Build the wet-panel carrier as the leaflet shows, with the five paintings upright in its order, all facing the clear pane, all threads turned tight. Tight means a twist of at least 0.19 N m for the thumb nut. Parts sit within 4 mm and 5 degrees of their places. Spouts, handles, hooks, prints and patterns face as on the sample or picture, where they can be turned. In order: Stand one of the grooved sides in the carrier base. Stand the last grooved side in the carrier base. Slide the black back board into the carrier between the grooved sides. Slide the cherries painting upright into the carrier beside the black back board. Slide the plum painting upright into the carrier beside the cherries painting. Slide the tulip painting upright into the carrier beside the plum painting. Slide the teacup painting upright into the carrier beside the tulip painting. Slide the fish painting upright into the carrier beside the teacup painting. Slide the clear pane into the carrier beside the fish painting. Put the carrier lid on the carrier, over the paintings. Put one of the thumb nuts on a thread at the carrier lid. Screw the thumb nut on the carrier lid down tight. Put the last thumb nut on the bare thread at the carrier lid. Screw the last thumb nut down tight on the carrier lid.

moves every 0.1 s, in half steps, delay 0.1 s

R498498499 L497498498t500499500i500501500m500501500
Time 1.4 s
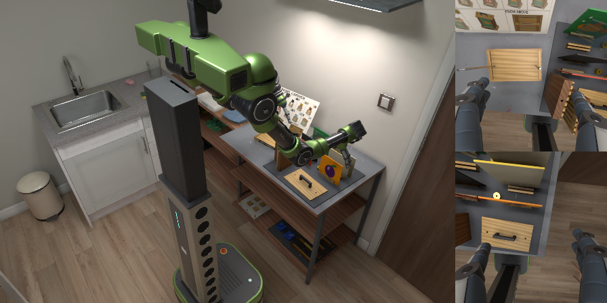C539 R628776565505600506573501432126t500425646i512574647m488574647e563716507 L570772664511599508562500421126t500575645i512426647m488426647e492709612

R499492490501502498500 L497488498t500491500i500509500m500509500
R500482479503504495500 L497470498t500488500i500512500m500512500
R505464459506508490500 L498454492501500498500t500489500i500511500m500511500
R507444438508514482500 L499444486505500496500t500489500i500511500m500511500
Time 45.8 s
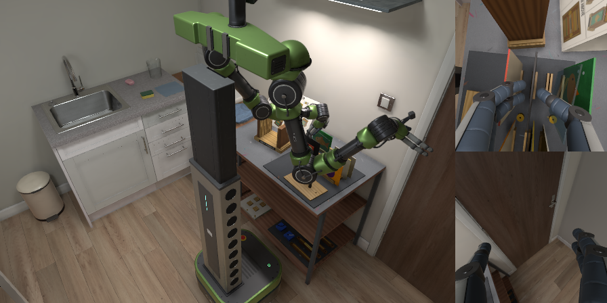C539 R675695496586550503503500400126t500425646i512574647m488574647e571730497 L615791638473593523580509559018t500518645i512483646m488483647e533717602

L496534503
L496522500
L496512500
hold
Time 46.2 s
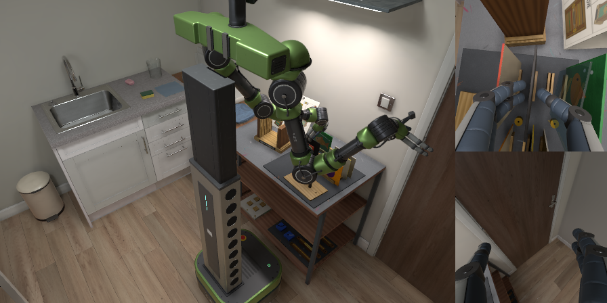C539 R676695496586550503503500400126t500425646i512574647m488574647e571730497 L615796638473593523580509559018t500518645i512483646m488483647e534716602

hold
hold
Lt500496500i500504500m500505500
Li500505500m500506500
Lt500495500m500506500
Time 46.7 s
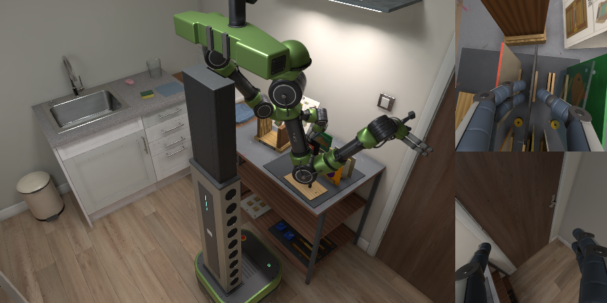C539 R675695496586550503503500400126t500425646i512574647m488574647e571730497 L615797638473594523580509559014t500516645i512485647m488485647e534716602

Lt500495500i500505500m500506500
Lt500495500i500505500m500506500
Lt500495500i500505500m500506500
Lt500495500i500505500m500505499
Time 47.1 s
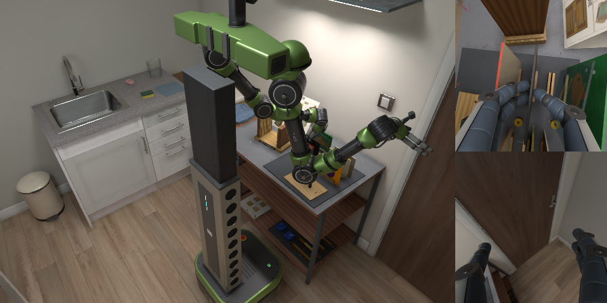C539 R675695496586550503503500400126t500425646i512574647m488574647e571730497 L615797638473594523580509559003t500510645i512490647m488491647e534716602

Lt500499500i500503500m500502499
Lt500488494i500509496m500511495
Lt500477485i500518490m500520489
L497496501t500469479i500524486m500527485
L497482501t500471480m500526485
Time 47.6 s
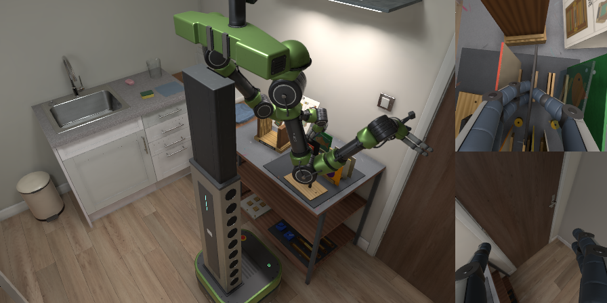C539 R676695496586550503503500400126t500425646i512574647m488574647e571730497 L615797638473594523580509559000t500508644i512493646m488493647e534716602

L497466501t500472481
L497440501m500526485
L497418501t500472482
L497402501
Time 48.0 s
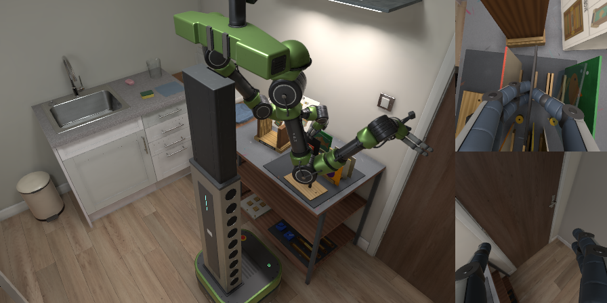C539 R676695496586550503503500400126t500425646i512574647m488574647e571730497 L615789638473594523580509559000t500507644i512493646m488493647e532718602

L496394500
L496390500500498500500
L496384500498494499500
L497380501496488500500
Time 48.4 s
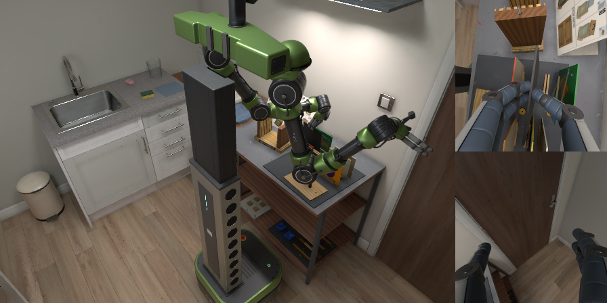C539 R675695496586550503503500400126t500425646i512574647m488574647e571730497 L615772638473594522580509560000t500507644i512493646m488493647e530719602

L497378501494482499500
L498382503492480498500
L496394503492478498500
L496414503494482499500
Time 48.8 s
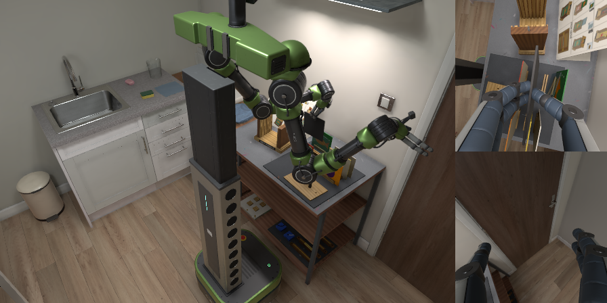C539 R676695496586550503503500400126t500425646i512574647m488574647e571730497 L615755638473595517575510566000t500507644i512493646m488493647e533717602

L496438500496486500500
L497462501
hold
L497492501i500524486
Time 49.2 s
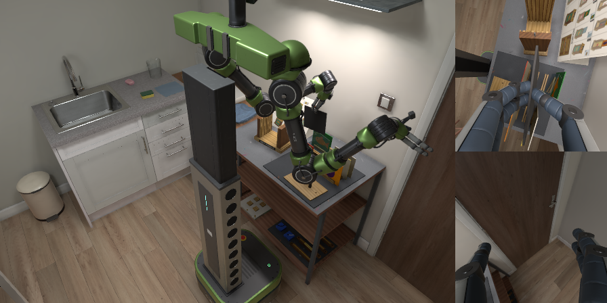C539 R676695496586550503503500400126t500425646i512574647m488574647e571730497 L615746638472595512570511571000t500507644i512493646m488493647e536715604

hold
hold
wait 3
B500503500
B502510500
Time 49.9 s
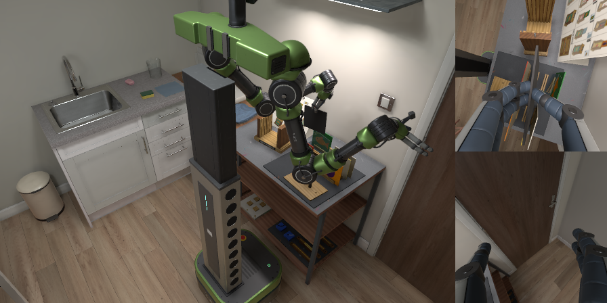C539 R675695496586550503503500400126t500425646i512574647m488574647e571730497 L615745638472595512569511571000t500507644i512493646m488493647e537714604

B504521500
B506532500
B507543500
B508552500
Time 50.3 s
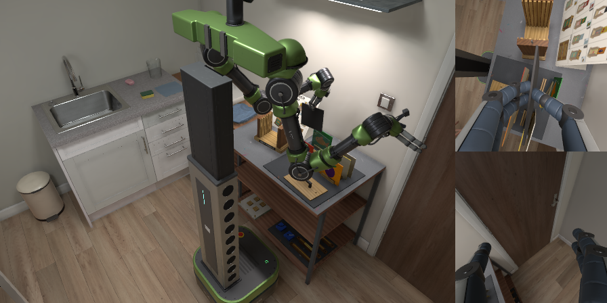C539 R670696507586550503503500400126t500425646i512574647m488574647e565730508 L610745649472595513569511571000t500507644i512493646m488493647e530714616

B510559500
B511563500
Lt500473483i500525485 B511566500
B511567500
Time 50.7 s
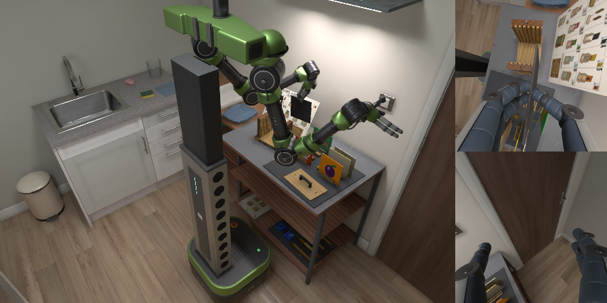C539 R659695529587550503503500400126t500425646i512574647m488574647e556730526 L598745671472595512569511571000t500507644i512493646m488493647e522714633

B511566500
B510562501
B509557501
B509551500
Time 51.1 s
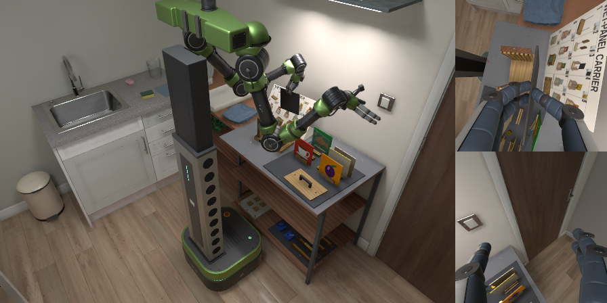C539 R645695556587550503503500400126t500425646i512574647m488574647e541730556 L584745698472595512569511571000t500507644i512493646m488493647e506714663

B507543500
B505533500
B504522500
B502511500
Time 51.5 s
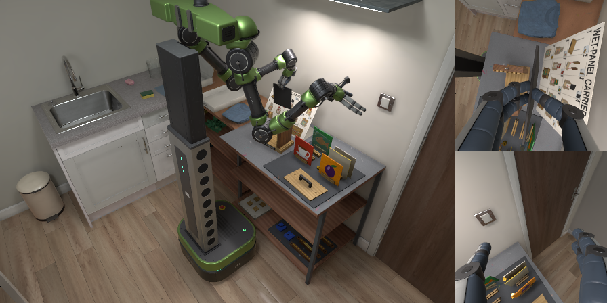C539 R637695570587550502503500400126t500425646i512574647m488574647e534730569 L577745712472595512569511571000t500507644i512493646m488493647e499714677

hold
hold
hold
hold
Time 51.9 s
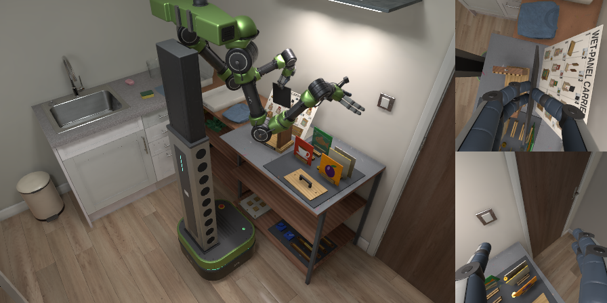C539 R638696569586550503503500400126t500425646i512574647m488574647e533730570 L577745711472595513569511571000t500507644i512493646m488493647e499714677

hold
hold
hold
hold
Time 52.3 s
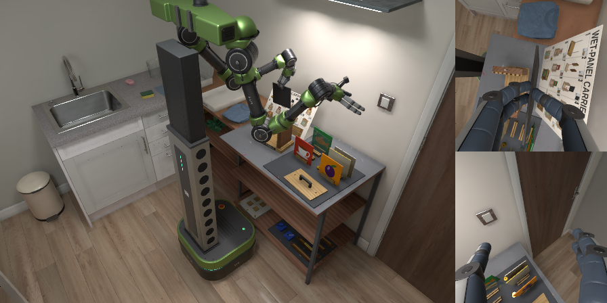C539 R637695570586550503503500400126t500425646i512574647m488574647e533730570 L577745712472595512569511571000t500507644i512493646m488493647e499714677

hold
hold
hold
hold
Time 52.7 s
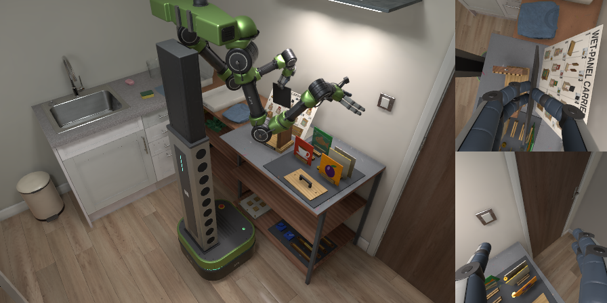C539 R638695569586550503503500400126t500425646i512574647m488574647e533730570 L577745711472595512569511571000t500507644i512493646m488493647e499714677

hold
L493496484
L491494463499500502500
L486488430498498503500
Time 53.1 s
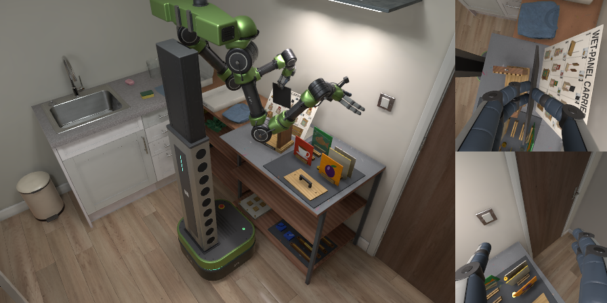C539 R638695570586550503503500400126t500425646i512574647m488574647e533730570 L577745710472595512569511571000t500507644i512493646m488493647e498715676

L482488410495498504500
L482498410495498504500t500474484m500527484
L483512424
L488526452498498503500
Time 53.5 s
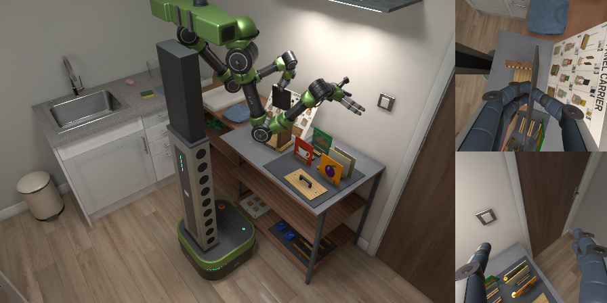C539 R638695569586550503503500400126t500425646i512574647m488574647e533730570 L574744696470595510568514572000t500507644i512493646m488493647e497716671

L493534476
L495528493
hold
L496504500498500499500
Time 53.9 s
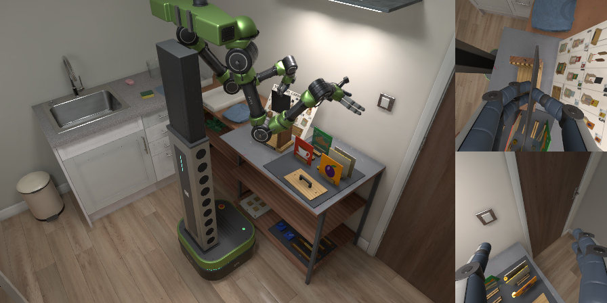C539 R638695570586550503503500400126t500425646i512574647m488574647e533730570 L574749693468594510568515572000t500507644i512493646m488493647e496717670

hold
hold
hold
L497498501
hold
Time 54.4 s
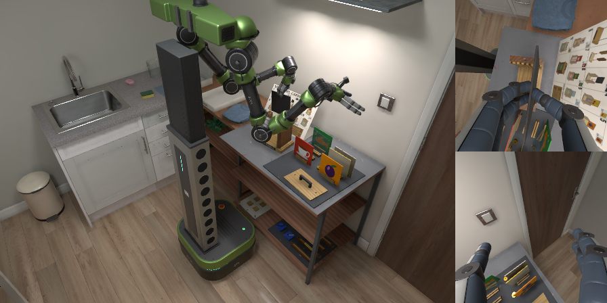C539 R638695570586550503503500400126t500425646i512574647m488574647e533730570 L574749693469594509568516572000t500507644i512493646m488493647e496717670

hold
L498508499
L498516499501502498500
L498520499
L496518500
L495514502
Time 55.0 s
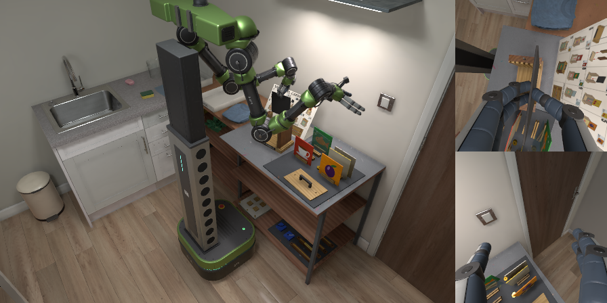C539 R638695570586550503503500400126t500425646i512574647m488574647e533730570 L574752693469595510568515571000t500507644i512493646m488493647e495717670

L494512503
L493512505i500526484
L494514503
L495516502
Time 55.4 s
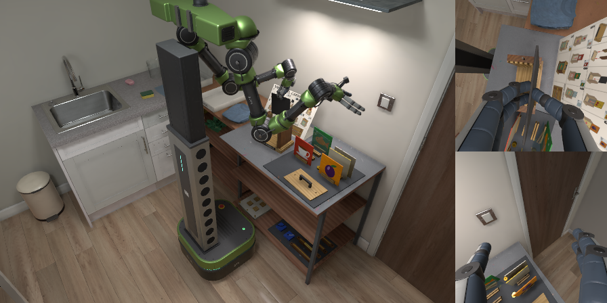C539 R638695570586550503503500400126t500425646i512574647m488574647e533730570 L574754693469595510568515571000t500507644i512493646m488493647e494718670

L495516502
hold
L497506501
hold
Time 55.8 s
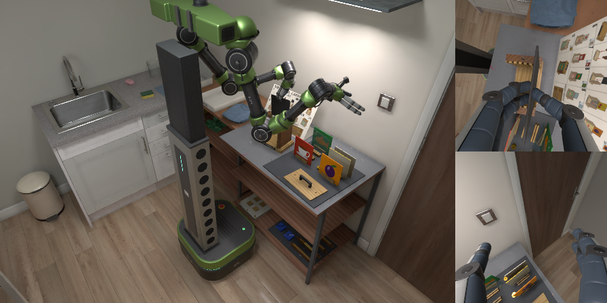C539 R638695570586550503503500400126t500425646i512574647m488574647e533730570 L573756693469595510568515571000t500507644i512493646m488493647e493718670

L497500501
hold
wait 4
L499508497503500502500
L501520494504500505500
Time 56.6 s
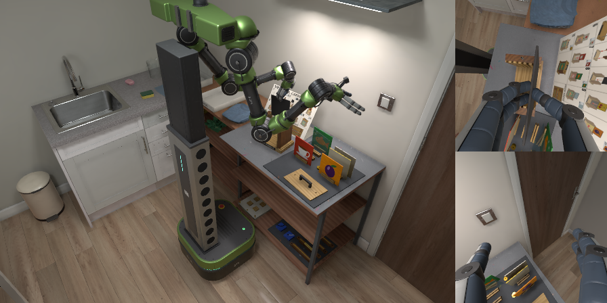C539 R638695570586550503503500400126t500425646i512574647m488574647e533730570 L573757693469595510568515571000t500507644i512493646m488493647e494718670

L505530491508500507500
L506538490508498507500
L504552493
L500566496503500502500
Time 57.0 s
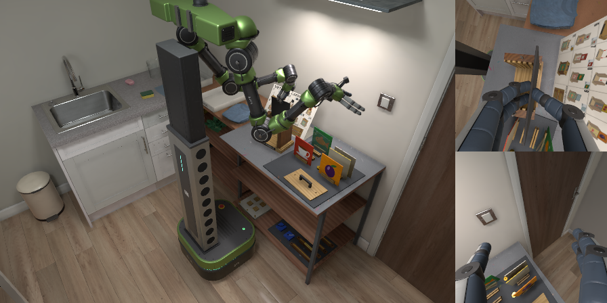C539 R638695570586550503503500400126t500425646i512574647m488574647e533730570 L574762692466593513568515572000t500507644i512493646m488493647e496717669

L497578498
L497584498t500474485
L497586501500500500500
L497584501
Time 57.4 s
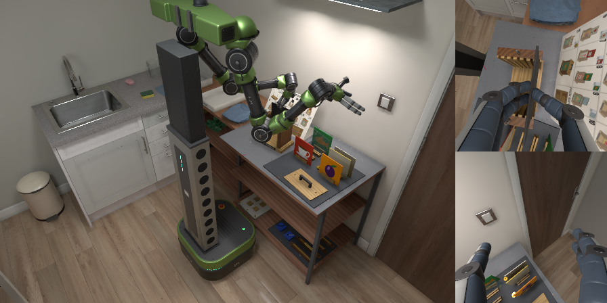C539 R638695570586550503503500400126t500425646i512574647m488574647e533730570 L575774691465593514568515572000t500508644i512493646m488493647e496717668

L497578501
L496570500
L496556500
L496540500
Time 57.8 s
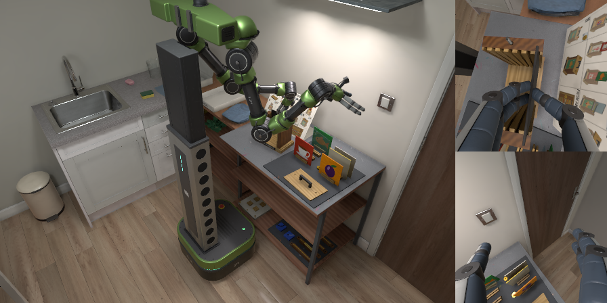C539 R638695570586550503503500400126t500425646i512574647m488574647e533730570 L575786691465592514567515572000t500508644i512493646m488493646e497716669

L496524500
hold
hold
hold
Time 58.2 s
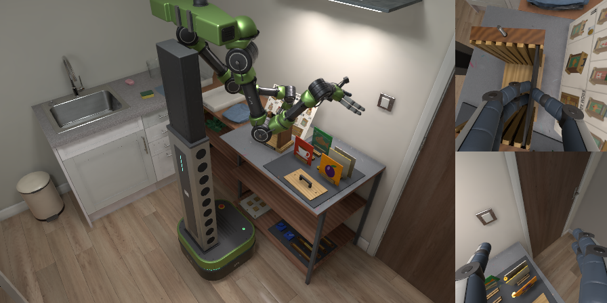C539 R638695570586550503503500400126t500425646i512574647m488574647e533730570 L575792691465593514567515572000t500508644i512493646m488493646e498715669

hold
Lt500486493i500514492m500514493
Lt500499500i500501500m500501500
Lt500501500i500499500m500499500
Lt500502500i500498500m500497500
Lt500503499i500497499m500497499
Lt500505500i500494500m500493500
Lt500507500m500494500
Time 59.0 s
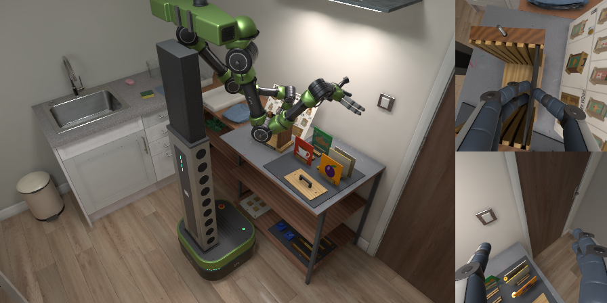C539 R638695570586550503503500400126t500425646i512574647m488574647e533730570 L575792691465593514567515572003t500511645i512491646m488491647e498715668

Lt500504501m500496500
hold
hold
L497496501
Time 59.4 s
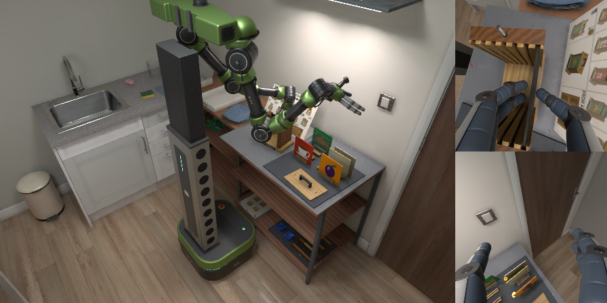C539 R638695570586550503503500400126t500425646i512574647m488574647e533730570 L575792691465593514567515572014t500517645i512485647m488485647e498715668

L497490501
L497484501
L497480501
L497484501
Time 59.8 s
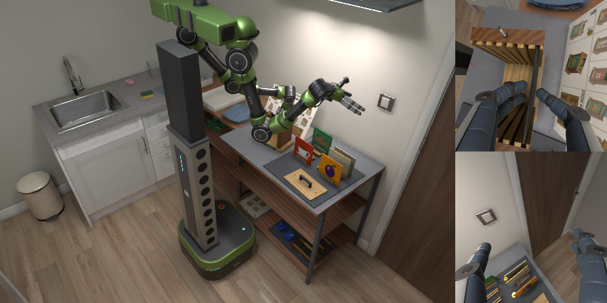C539 R638695570586550503503500400126t500425646i512574647m488574647e533730570 L575790691465593514567515572014t500516645i512485647m488485647e498715669

hold
L497494501
hold
hold
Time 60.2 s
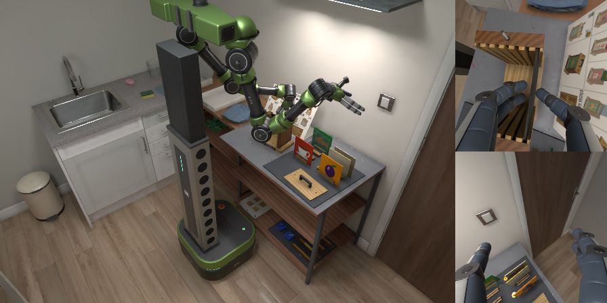C539 R638695570586550503503500400126t500425646i512574647m488574647e533730570 L575789691465593514567515572014t500516645i512485647m488485647e498716669

hold
L496480500
L496462500t500499500
L493444501498494499500
L486438504495488497500
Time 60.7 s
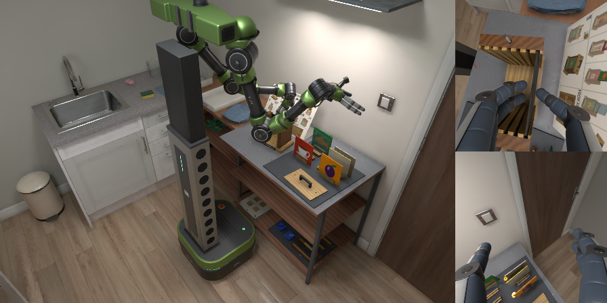C539 R638695570586550503503500400126t500425646i512574647m488574647e533730570 L575784691465593514567515573014t500516645i512485647m488485647e496716669

L476452510490476492500
L465472513485466489500
L459488516482460488500
L457496515482456488500
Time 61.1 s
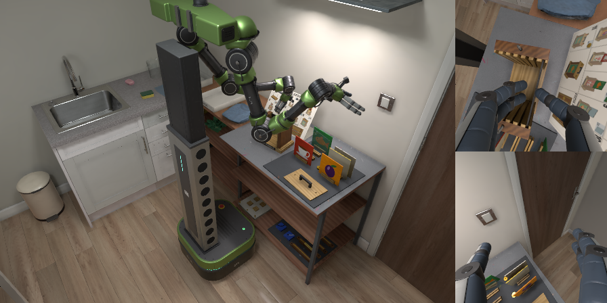C539 R638695570586550503503500400126t500425646i512574647m488574647e533730570 L571778692468595504558516580013t500516645i512485647m488485647e493718670

L456498517482456488500
L455500516482454488500
L456500517480454487500
L456502517480454487500
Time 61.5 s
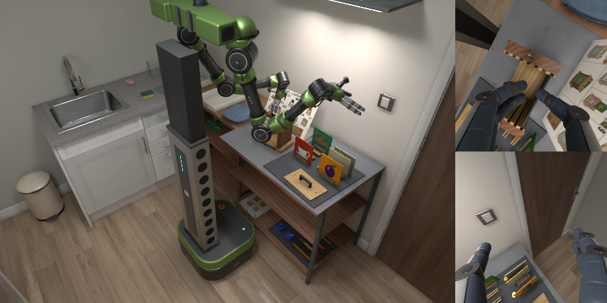C539 R638695570586550503503500400126t500425646i512574647m488574647e533730570 L564778695477596485535523591013t500516645i512485647m488485647e485723674

L455502519480454487500
L456500521482454488500
L458500522481454489500
L458500522481454489500
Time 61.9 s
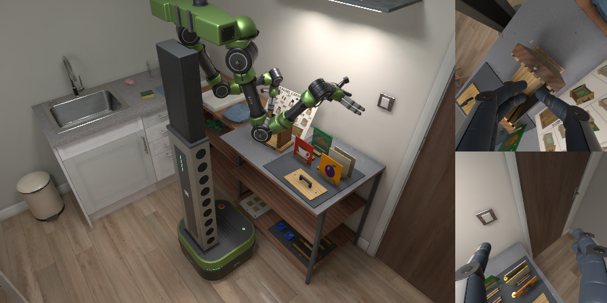C539 R638695570586550503503500400126t500425646i512574647m488574647e533730570 L558779698490595470513531594013t500516645i512485647m488485647e477726676

L460502523482454488500
L459502525484454489500
L460502526484454489500
L459500528483454490500
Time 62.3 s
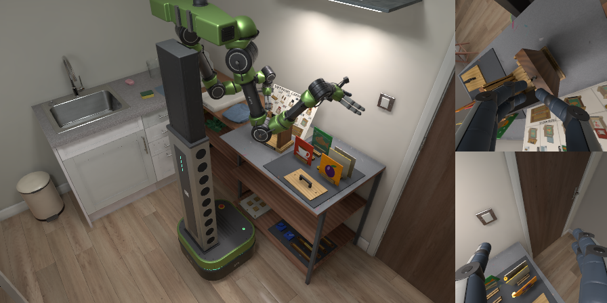C539 R638695570586550503503500400126t500425646i512574647m488574647e533730570 L552779701505592460491540591013t500516645i512485647m488485647e470729677

L459502528483454490500
L462502531483454490500
L463502534483454490500
L464502535483454490500
